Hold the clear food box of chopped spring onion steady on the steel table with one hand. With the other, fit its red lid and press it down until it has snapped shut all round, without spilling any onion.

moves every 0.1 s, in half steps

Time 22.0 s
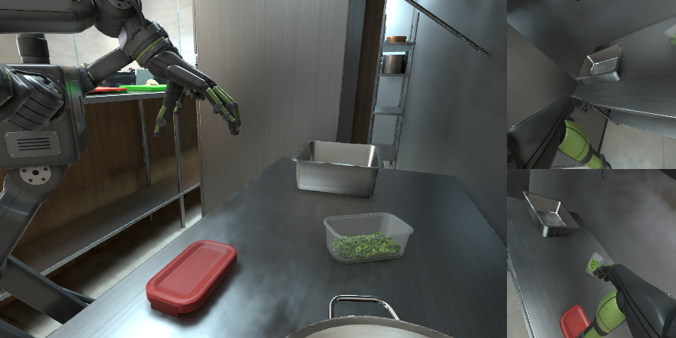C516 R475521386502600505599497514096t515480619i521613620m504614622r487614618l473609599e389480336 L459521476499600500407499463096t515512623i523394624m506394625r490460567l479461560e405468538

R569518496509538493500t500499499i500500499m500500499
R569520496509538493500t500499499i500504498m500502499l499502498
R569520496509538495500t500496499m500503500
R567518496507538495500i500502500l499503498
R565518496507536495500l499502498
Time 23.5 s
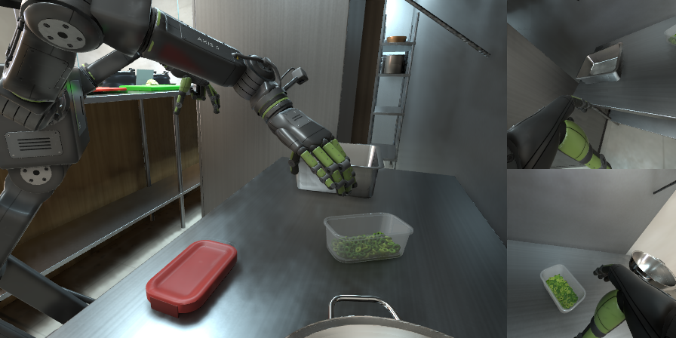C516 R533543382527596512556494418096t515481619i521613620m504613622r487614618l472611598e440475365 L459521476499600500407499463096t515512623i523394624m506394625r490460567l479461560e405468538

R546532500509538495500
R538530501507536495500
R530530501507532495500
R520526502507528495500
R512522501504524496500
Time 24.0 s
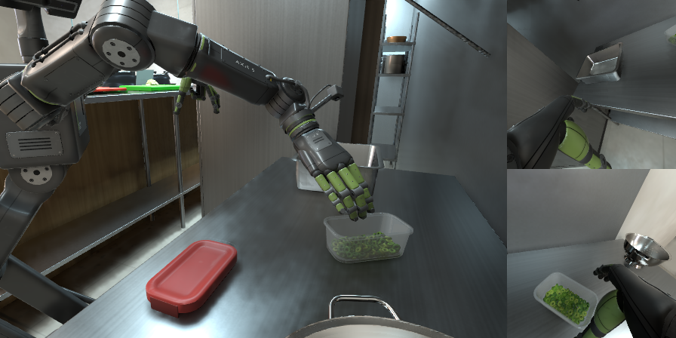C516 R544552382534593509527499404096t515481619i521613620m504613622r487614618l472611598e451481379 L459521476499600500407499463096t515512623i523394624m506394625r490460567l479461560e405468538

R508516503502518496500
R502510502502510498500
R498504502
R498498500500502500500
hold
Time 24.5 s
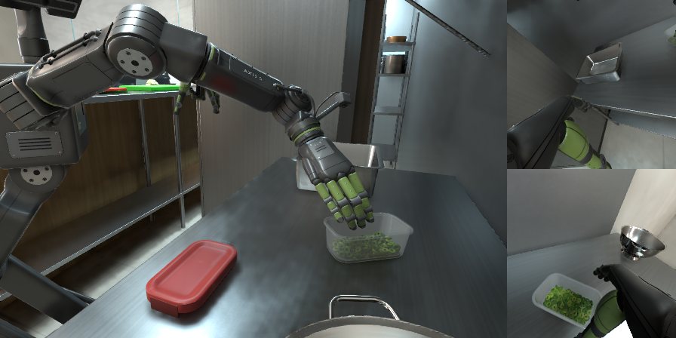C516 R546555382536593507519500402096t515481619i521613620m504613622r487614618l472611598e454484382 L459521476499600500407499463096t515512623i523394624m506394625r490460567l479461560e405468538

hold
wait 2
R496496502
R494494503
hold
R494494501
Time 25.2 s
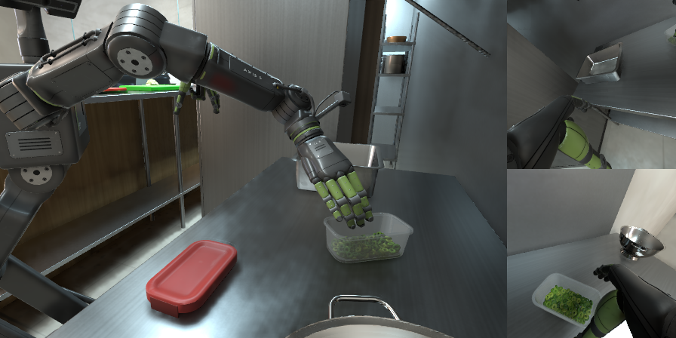C516 R545555382536593507518500402096t515481619i521613620m504613622r487614618l472611598e454484382 L459521476499600500407499463096t515512623i523394624m506394625r490460567l479461560e405468538

hold
hold
R502514498501500492500
R509532495503500484500
R512544495504500480500
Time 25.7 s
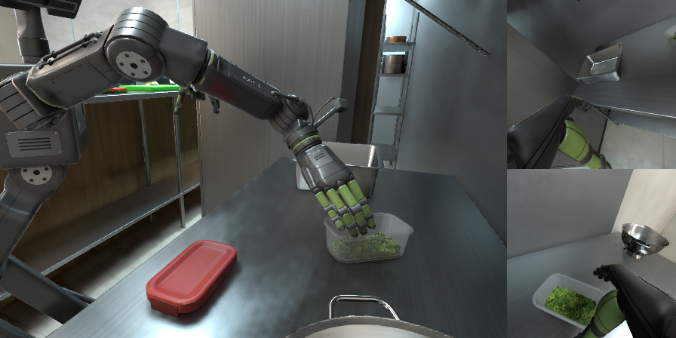C516 R547560381543590508518500402096t515481619i521613620m504613622r487614618l472611598e454485382 L459521476499600500407499463096t515512623i523394624m506394625r490460567l479461560e405468538

R514546499504500482500
R512536501503500490500e514520521
R508518503500500496500t500504503i500494504m500494503r500495503l500491506e513506531
R504504504t500505503e508500525
R500500502t500506503i500494503m500494503r500495503e505502514
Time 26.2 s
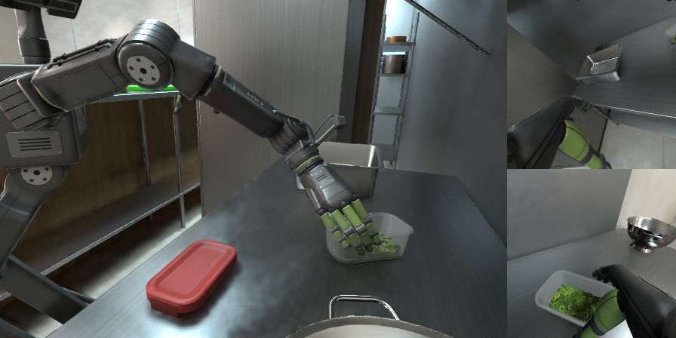C516 R551567382549587509518500402096t515485622i521608623m504608624r487610620l471603603e457488386 L459521476499600500407499463096t515512623i523394624m506394625r490460567l479461560e405468538

Rt500507502i500495502m500495501r500495502l501497502
Rt500506502i500496502m500495501r500494501l501497501
Ri500497501m500495500r500495500l500497502
Ri500495501m500495500r500495500l500495502
Rt500505500i500497500m500495500r500495500l500495502
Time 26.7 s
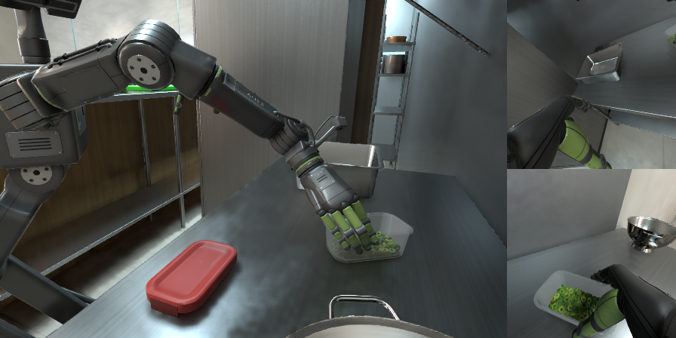C516 R551567381549587509518500402094t515491624i521599626m504600625r488601622l472596606e457488386 L459521476499600500407499463096t515512623i523394624m506394625r490460567l479461560e405468538

Rt500503501i500504499m500495500r500495500l500499501
Rt500501500m500495500r500495500l500493503
Rm500495500r500495500l500491502
Rm500495500r500495500l500495502
Rm500495500r500495500l500496500
Rt500502501m499500500r500499500l500499500
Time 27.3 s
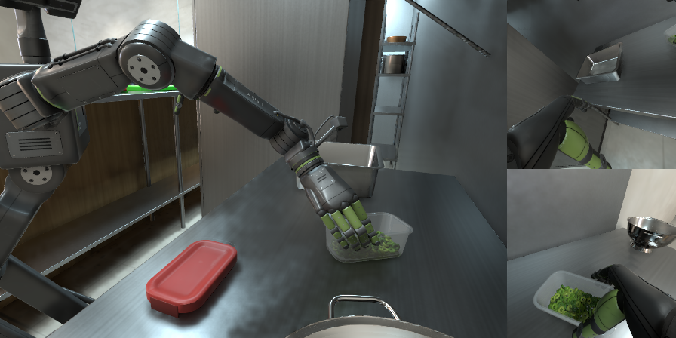C516 R551567381549587509518500402091t515492624i521604625m504593625r488593621l472588609e457488387 L459521476499600500407499463096t515512623i523394624m506394625r490460567l479461560e405468538

R494494503500496500500t500508502i500497501m500499500r500501500l500507498
R488494505500490500500t500514503i500495502
R481494506500480500500t500515502i500494502m501496500l500506498
R475494510500472500500t499512501m501494500r500497500
R466496517500466498500t499510501i500495501m501493500
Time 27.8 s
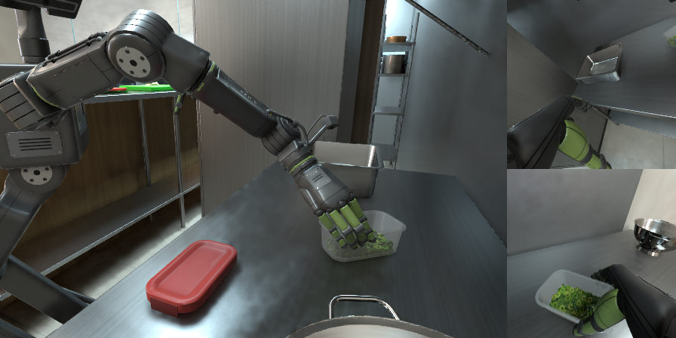C516 R548567383547587515531500405086t516497625i521601626m504594625r488594621l472593608e454485381 L459521476499600500407499463096t515512623i523394624m506394625r490460567l479461560e405468538

R458496522500464498500
R449496529500462500500r500498500
R442496537500462500500t499512502i499498501r500500501
R440498541500462500500
R440498541500462502500
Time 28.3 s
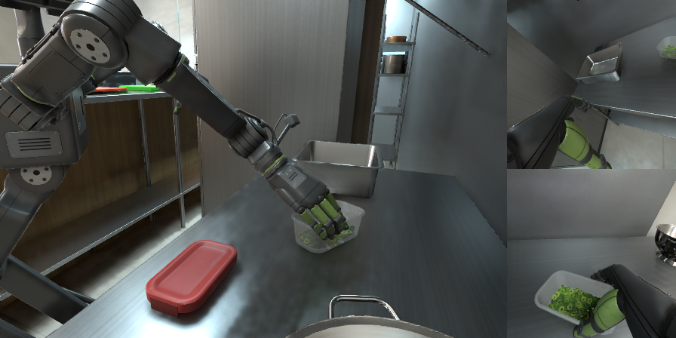C516 R534567392539587531562500422086t515496625i521600626m504593625r488593622l473593608e445480368 L459521476499600500407499463096t515512623i523394624m506394625r490460567l479461560e405468538

R440496543500462500500i500497501r500498500e469494463
R440496543500462500500e471498465
R442498543500462500500e473502465
R444498543500462500500
R444498543500462500500
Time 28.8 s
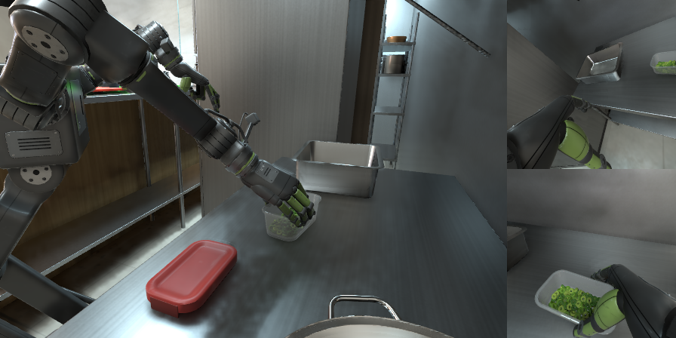C516 R519567404526587542586500448086t515496625i521600626m504594625r488593622l472593608e437479358 L459521476499600500407499463096t515512623i523394624m506394625r490460567l479461560e405468538

R444496543500462500500
R446496541500462500500
R452498540500462500500
R461498535500464502500
R469498529500464502500
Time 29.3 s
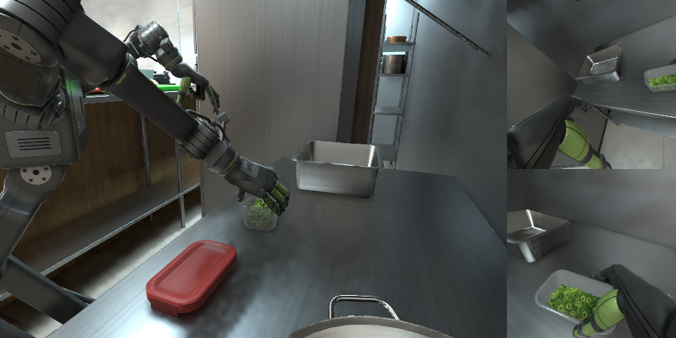C516 R505567415509587549598500481086t515496625i521600626m504594625r488593622l472593608e432479354 L459521476499600500407499463096t515512623i523394624m506394625r490460567l479461560e405468538

R476498524500468500500
R480500518500474500500t500510501i499496501m500494500
R487498513500484500500
R489498509500490500500
hold
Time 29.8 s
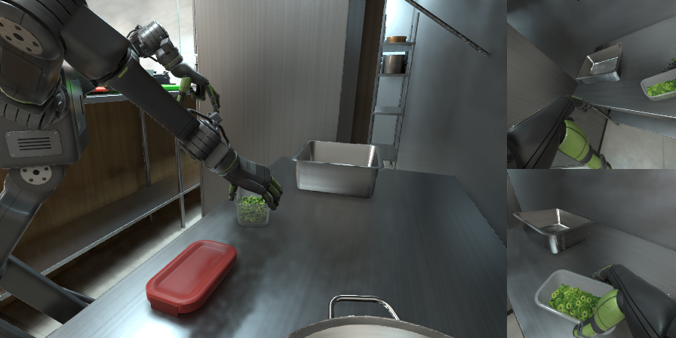C516 R501567419499587550600500501085t515496625i521600626m504593625r487593622l472593608e433477355 L459521476499600500407499463096t515512623i523394624m506394625r490460567l479461560e405468538

R496498502
hold
hold
hold
hold
R500500500
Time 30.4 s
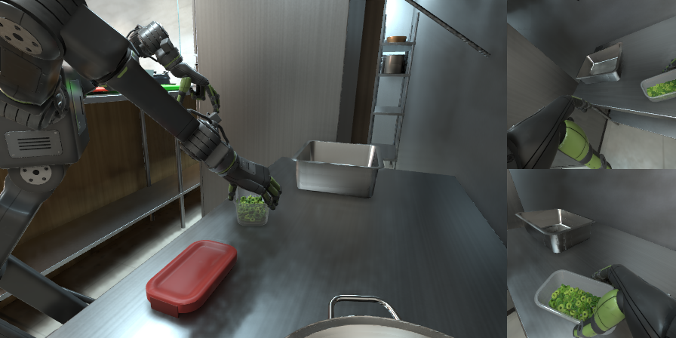C516 R501567420499587550600500502085t515496625i521600626m504593625r487593622l472593608e433478355 L459521476499600500407499463096t515512623i523394624m506394625r490460567l479461560e405468538

hold
hold
hold
Rt499505501i500498500m500497500l500501500 L502502500496502500500t500497501i500503501m500501500
Rt499500500i499500500m500500501r500501500l500501500 L508508499492502497500t500490503i500507502m500505501r500500498l500500498
R498498502t500498500i500502499m500502500r500502500l500502499 L516518495488504497500t500496501i500503501m500502500r500500499l500500499
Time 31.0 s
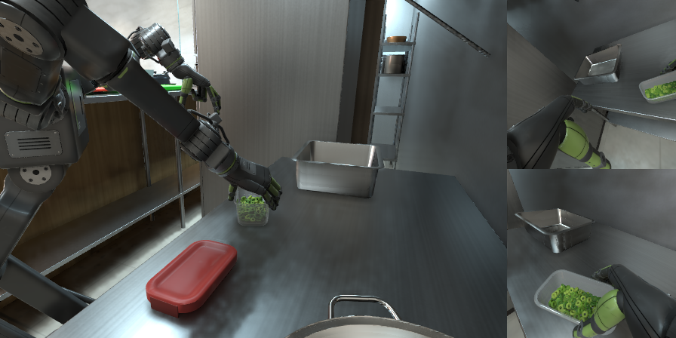C516 R501567420499587550600500502088t515495624i520601626m504594626r488593622l472594607e433478355 L460523475500600496407499464094t515507625i523399626m506397626r490460565l479461559e405469539

Rt500496500i500505498m500504500r500505500l500503499 L525526492482506496500t500501500i500499500l500500501
Rt500492498i501512494m500516498r500516498l499512494 L535534489476508494500r500500501l500500501
Rt500483492i500521488m500520495r500518496l499520488 L543542488474508494500
R496490498m500516494r500515495l500515490 L545548486474508494500
R497480492498500498500t500492495i500507495r500508496 L546550484474510494500
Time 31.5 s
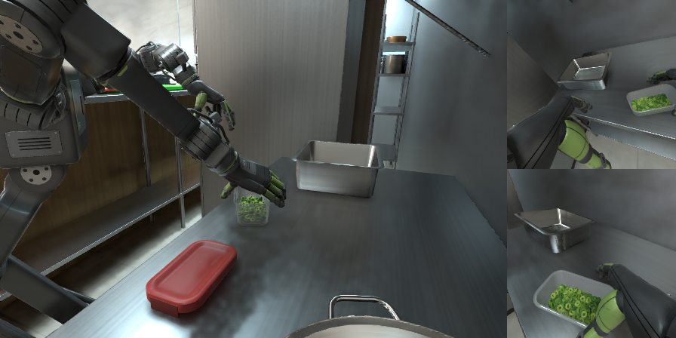C516 R501566419499587550600500502096t516477618i521620616m504615621r487614618l472612597e433477356 L472534470503597475404496472096t515509624i523397625m506396625r490460566l479461560e409481544

R493466483496502500500t500500499i501497501 L544548484474510494500
R487454471492506501500i500495503r500502499 L544548484474508494500
R478448450486510503500i500497502 L544548484474508494500
R468452431482514504500 L542550482474508494500
R461460416480516504500 L542552480474508494500
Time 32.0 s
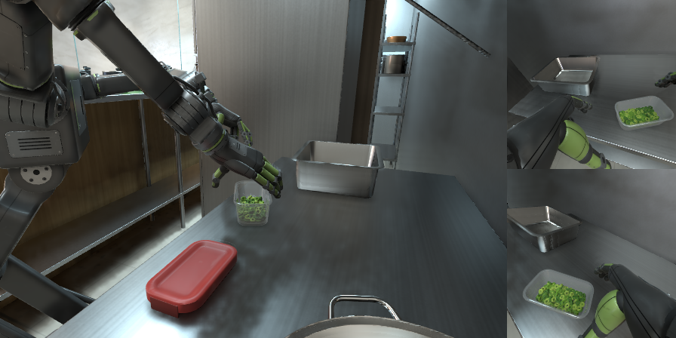C516 R496555406501592540600502493096t515478618i521616618m504616620r487616616l472613596e424460361 L484548464504588452402495481096t515510624i523397625m506396625r490460566l479461560e413498547

R456474408478518504500 L542552478474508494500
R453488403478518504500 L542554478472508493500
R452498405480516504500 L540552476475508492500
R452506407478516504500 L537552473475508492500
R454514409478516504500 L533552473474508494500
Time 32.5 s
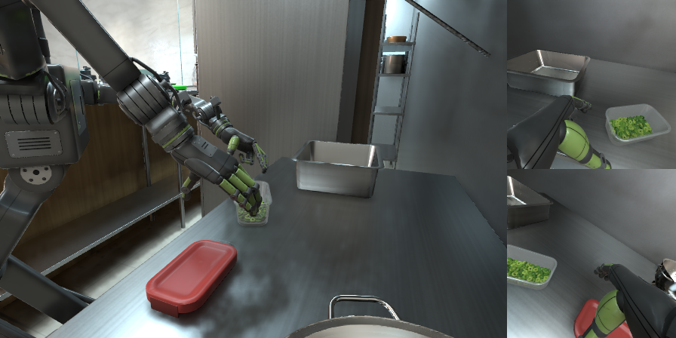C516 R484554379503598521597502477096t515478618i521615618m504616620r487616616l472613596e410449365 L496562457504574433401497490096t515510624i523397625m506396625r490460566l479461560e415516543

R457520418477516506500e489494505 L524548476474510496500
R462522428477516506500e501496506 L518542478474508494500
R471520443480516504500e509500507 L512532481478506494500
R478518458482514502500 L505524484482504494500
R484514472486510503500 L501518490488504497500
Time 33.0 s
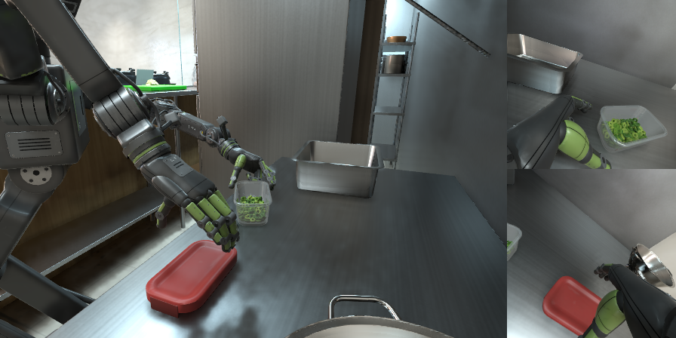C516 R477560363501600504593500464096t515478618i521615618m504616620r487616616l472613596e409449365 L500571451502560420400499497096t515510624i523397625m506396625r490460566l479461560e415531537

R489508485490506503500 L499510494492502497500
R495502493e505506494 L498502498
hold
hold
R496498502
hold
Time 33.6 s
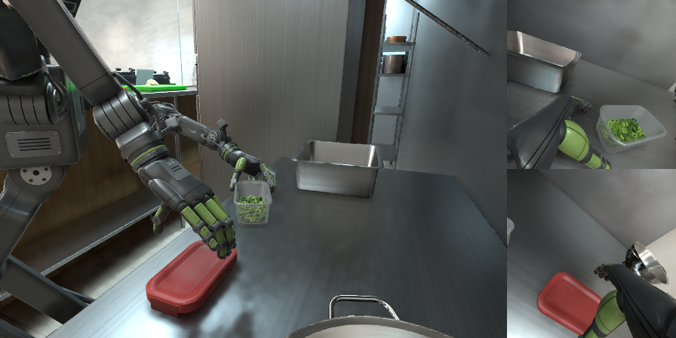C516 R475561361500600499592500462096t515478618i521615618m504616620r487616616l472613596e410450364 L500572450502557418400500498096t515510624i523397625m506396625r490460566l479461560e415534536

hold
hold
hold
L496496502
L494494501
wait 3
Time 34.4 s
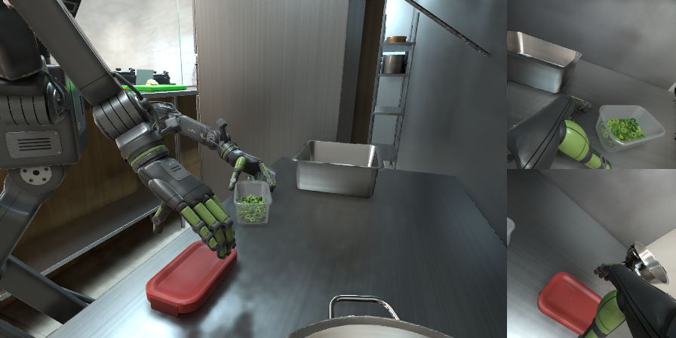C516 R475561361500600499592500462096t515478618i521615618m504616620r487616616l472613596e410450364 L500572450502557418400500498096t515510624i523397625m506396625r490460566l479461560e415533536

R500518502500502498500 L495502486
R502538500 L495506467
R502552498 L496510453
R500556500502502500500 L496510453502500502500
R498544502 L497506466
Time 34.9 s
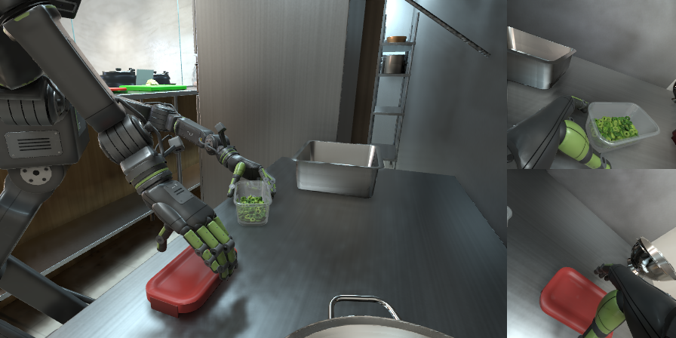C516 R476572361500600500592500460096t515478618i521615618m504616620r487616616l472613596e413460355 L499574441502558418400500498096t515510624i523397625m506396625r490460566l479461560e416534530

R498524502t500504503i500495503m500495503r500494503l500496503 L498502480500500500500t500492501i500505500m500506500
R498508504 L497502494t500486501i500511500m500512500
R496502504i500495503m500495503r500495503l500495504 L496500498t500488500i501511500m500512500
Rt500506503i500495503m500495503r500496503l500495504 Lt500497500i501503500m500501500
R498498500t500506503i500495503m500495503r500496502 L496496498t500497500i500502500m500502500r500500499l500500499
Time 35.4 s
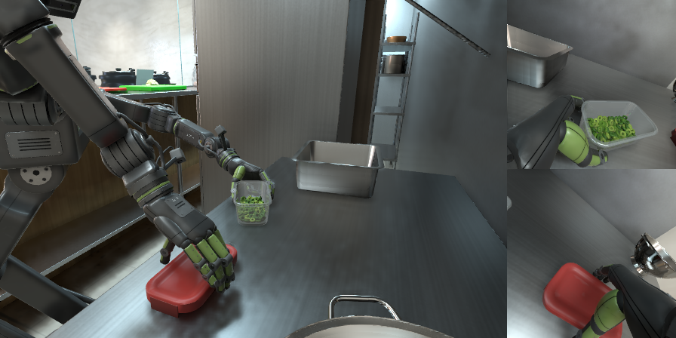C516 R476576361500600500592500460096t515483621i521610622m504610624r487610620l472608600e414464352 L499575438502558418400499498075t515497625i524407626m506407625r490460566l479461560e417534527

Rt500506503i500494503m500495502r500495502l500494504 Lt500492501i499504501m500504500r500500497l500500497
Rt500506502i500494502m500494501r500495501 Lt500487500i499507500m500508499l501500497
Rt500501500i501500500m500495500r500494500 Lr500500497
Ri500501500m500496500l500497502 Li500507500r500500497l501499498
Ri500502500m500496500r500496500l500496502 Ll501500498
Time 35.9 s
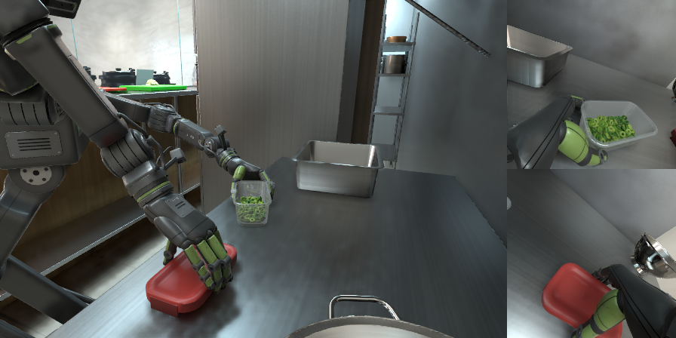C516 R476576361500600500592500460096t515488623i521606624m504602625r488602621l472601604e414464352 L499575438501558418400499498071t515495625i523409625m506410625r490460562l479460556e417534527

Rt500499500m500495500r500495500 Lm500505500r500500497l500500498
Rm501500500r500495500 Ll500500498
Rt500513503i500498501m500501500r500499500 Lr500499497l500500498
Rt499519504i500495502m500499500l500501500
Rt499521504i500493502m500497500r500498501 Lr500499498l500499498
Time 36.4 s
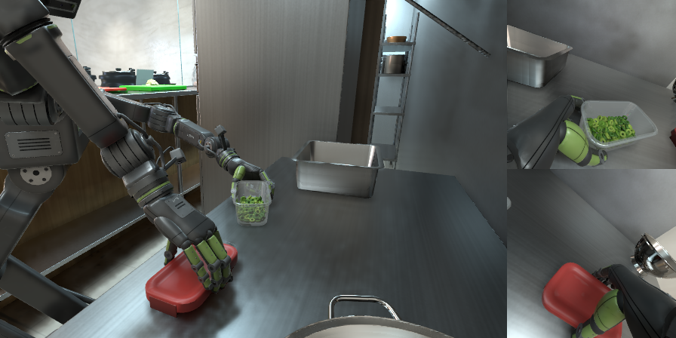C516 R476576361500600500592500460096t516491624i521606624m504602625r487601621l472598605e414464352 L499575438502558418400499498071t515495625i524409625m506410625r490459558l479460553e417534527

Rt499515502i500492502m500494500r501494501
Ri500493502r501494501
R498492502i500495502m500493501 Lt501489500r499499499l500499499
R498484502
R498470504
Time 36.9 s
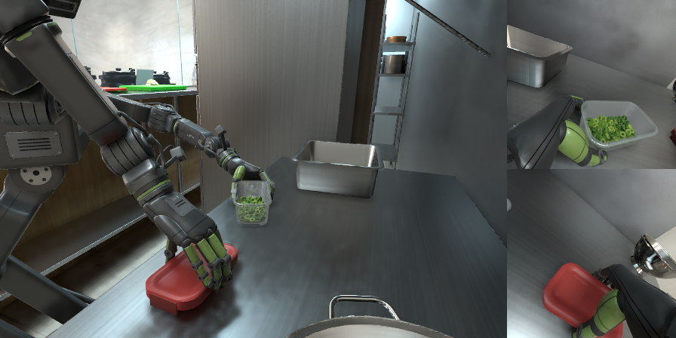C516 R476575361500600501592500460096t516492624i521605624m504601625r487601621l472598606e414463353 L499575438502558418400499498071t515495625i524409625m506410625r490458556l478458551e417534527

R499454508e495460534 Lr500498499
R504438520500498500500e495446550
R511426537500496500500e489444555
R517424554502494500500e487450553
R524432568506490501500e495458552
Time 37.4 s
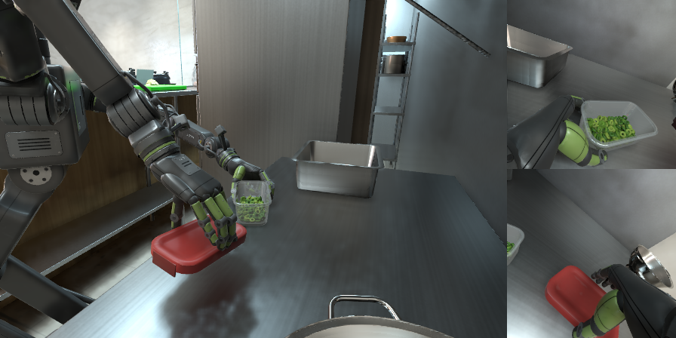C516 R479559368500600501593500462084t515500625i521601626m504597626r488597622l472598606e411450365 L499575438502558418400499498071t515495625i524409625m506410625r490457556l478458551e417534527

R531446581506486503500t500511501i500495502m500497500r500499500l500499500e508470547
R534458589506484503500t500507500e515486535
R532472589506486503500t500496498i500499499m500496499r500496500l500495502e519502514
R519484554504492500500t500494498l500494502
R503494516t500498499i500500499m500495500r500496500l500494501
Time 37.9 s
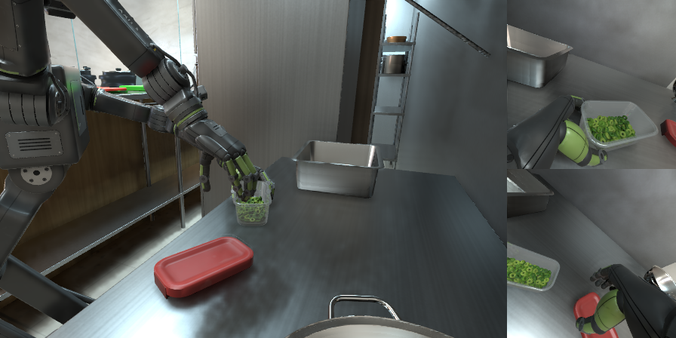C516 R487550388497600505596504473072t515507625i521596626m504592625r488594622l473591609e414446372 L499575438502558418400499498071t515495625i524409625m506410625r490457556l478458551e417534527

Rt500504500i500497499m500495500r500496500l500497500
R496498502500500500500t500505500i500496500m500495500r500496500l499500499
R498498502t500504500i500496500m500495500r500496500l499502499
R498498500500502500500t500488500i500504500m500510500r499509500l499512496
R497502492498510500500t500476498i500514498m500524499r500519499l498525489e500514478
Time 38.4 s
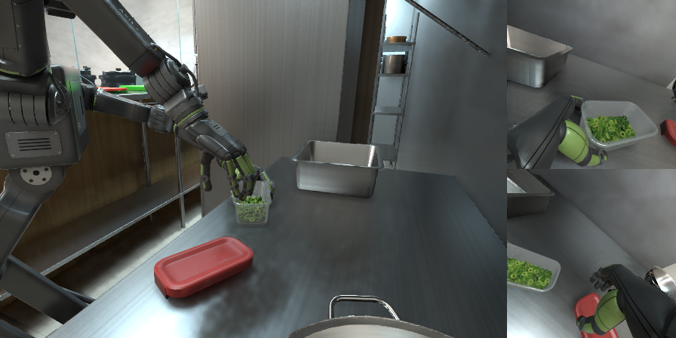C516 R487549389497600505596504473069t515507625i521593626m504588626r488590622l474584610e414446373 L499575438502558418400499498071t515495625i524409625m506410625r490457556l478458551e417534527

R494506481498518500500t500474494i500522493m500525496r500525494l499528486e502526460
R489514469498528498500t500481493m500518494r500518494e502532454
R488520459498534498500e504536454
R488524453496534500500l499504497e507546450
R488524451496534500500t502499499e505550448
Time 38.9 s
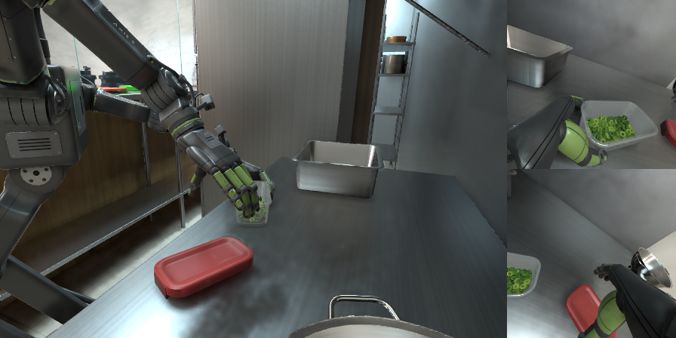C516 R486554379499600504587503450096t515478618i521615619m504616620r487616616l472613596e414455361 L499575438502558418400499498071t515495625i524409625m506410625r490457556l478458551e417534527

R488524453496536500500e508546459
R488522457496536500500t499500500
R489516467496534500500
R492512475496532500500
R495508484498524500500
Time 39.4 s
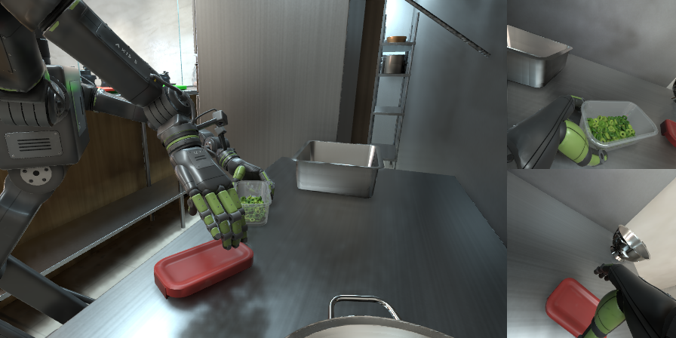C516 R484560369500600501568501427096t515478618i521615619m504616620r487616616l472614596e417462355 L499575438502558418400499498071t515495625i524409625m506410625r490457556l478458551e417534527

R495504491498514500500
R496500496500506500500
R496496500500502500500
hold
R498496502
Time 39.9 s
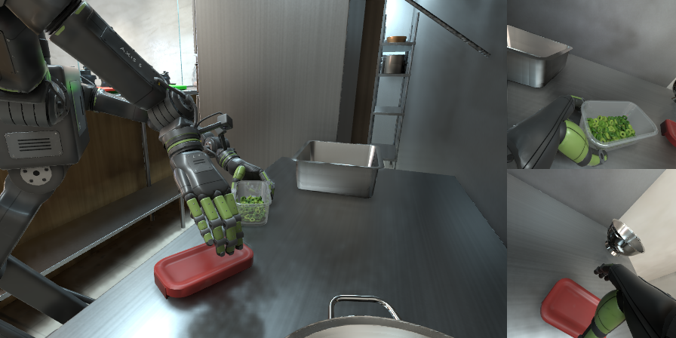C516 R483561367500600500561500420096t515478618i521615619m504616620r487616616l472614596e418462356 L499575438502558418400499498071t515495625i524409625m506410625r490457556l478458551e417534527

hold
hold
R488516499
R480538496
R480554496
R484558499e525538486
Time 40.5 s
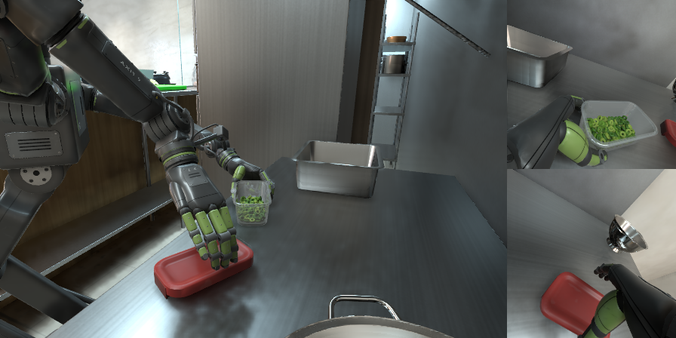C516 R481568366500600500561500421096t515478618i521615619m504616620r487616616l472614596e420467353 L499575438502558418400499498071t515495625i524409625m506410625r490457556l478458551e417534527

R490546499
R496526502t500505502i500495503m500495503r500494503l500495504
R498510502
R496502502t500504502i500494503m500495503r500495503
Ri500495503m500495503r500496503l500492505
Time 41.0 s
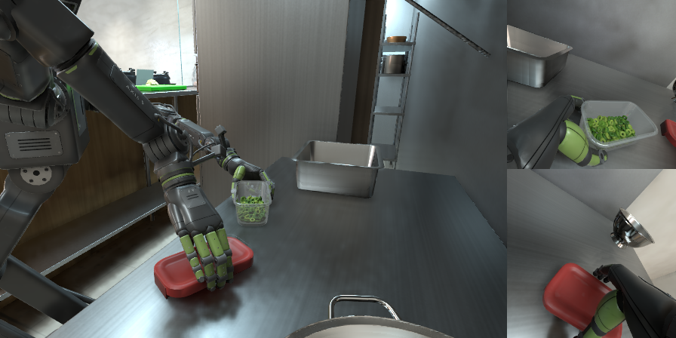C516 R480576366500600500561500421096t515482620i521610622m504611623r488611619l472609599e423472352 L499575438502558418400499498071t515495625i524409625m506410625r490457556l478458551e417534527

Ri500496503m500495503r500496502
R498498500t500503502i500495502m500495501r500495501
Rt500504502i500495502m500494500r500494501
Rt501504502m500495500r500494500
Rt501505502m500494500r500494500
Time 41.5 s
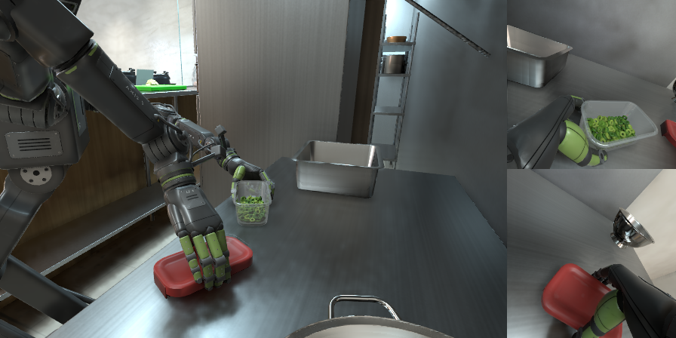C516 R480576366500600500561500421096t515487622i521604625m504602625r488602622l472602603e423472352 L499575438502558418400499498071t515495625i524409625m506410625r490457556l478458551e417534527

Ri500502499m500494500r500495500l500504498
Rt500499500m500494500r500494500
Rt500504501i500497501m500499500r500499500
Rt500512503i500495501r500499500l501499500
R498496502t499520505i500493502m500499501r500499500
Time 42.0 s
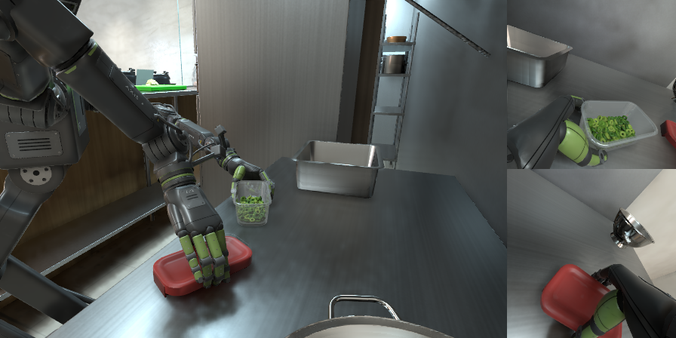C516 R480576366500600500561500421096t516487623i521602625m504599625r488598621l472605602e423472352 L499575438502558418400499498071t515495625i524409625m506410625r490457556l478458551e417534527

R498488502t499518504m500497501
R498478502m500496501r500497501l500502499
R499458506t500516503m500495500
R501440514500498500500t500515503e480458518
R507424531500492500500r500497500e478452524
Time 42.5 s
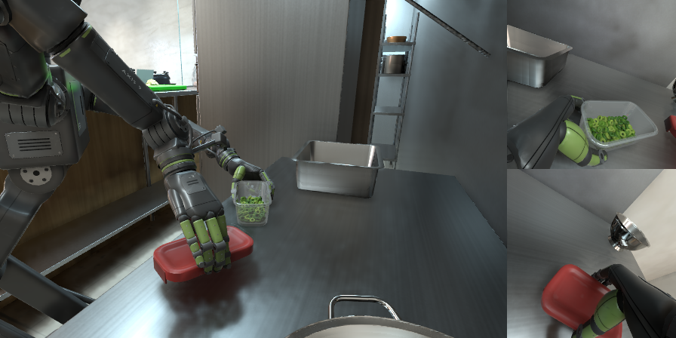C516 R480568367500600500561500421096t515489623i521602625m504599625r487599622l472606601e420466354 L499575438501558418400499498071t515495625i524409625m506410625r490457556l478458551e417534527

R516418550502486500500e480456524
R522426568506476501500e486466521
R529440583508468501500
R532454591508464501500
R533468595508462501500
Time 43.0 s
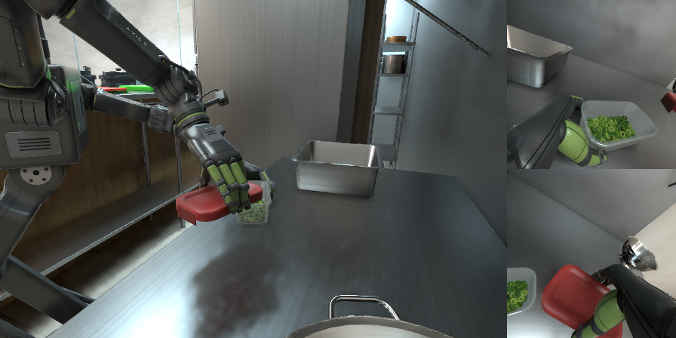C516 R487551387499600505578504438096t515489623i521602625m504599625r487599621l472606601e418458360 L499575438502558418400499498071t515495625i524409625m506410625r490457556l478458551e417534527

R535480598508462501500e538522505
R533490599508462501500e543528508
R530498589508464499500
R527504581508464499500
R524508568508462499500
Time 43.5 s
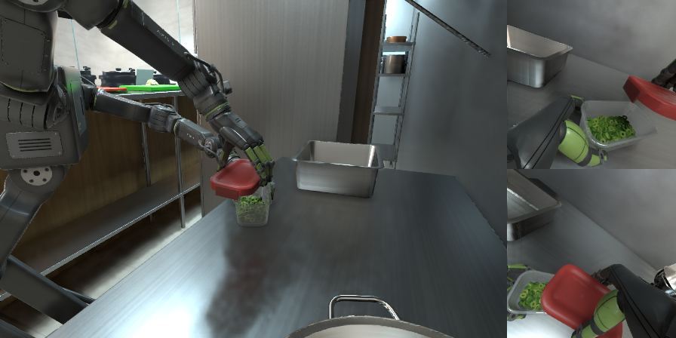C516 R496549409496599510593508465096t515489623i521602625m504599625r487599621l472606601e429462364 L499575438501558418400499498071t515495625i524409625m506410625r490457556l478458551e417534527

R521512556508462501500
R514512543508466501500
R511510533508468499500
R506508521506476499500t498515503r501496501
R501504512504486500500
